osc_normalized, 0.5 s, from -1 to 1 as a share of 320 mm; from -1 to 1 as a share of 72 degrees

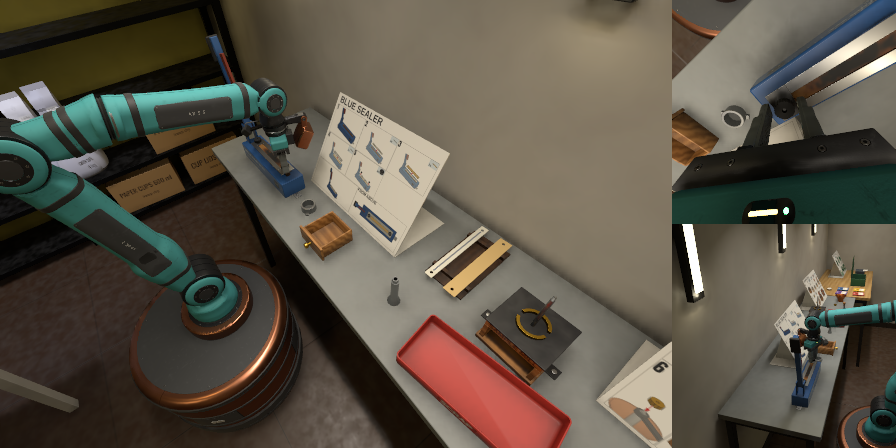R 443 -122 97, 0 0 -100, 62 79 0, 36. Base. Camera -87 -796 710, 50 46 -74, 60 -80 -9

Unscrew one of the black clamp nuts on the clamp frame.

[-0.001, 0.000, 0.000, 0.001, -0.001, -0.801, 0.35, 0.000, 0.000, 0.000]
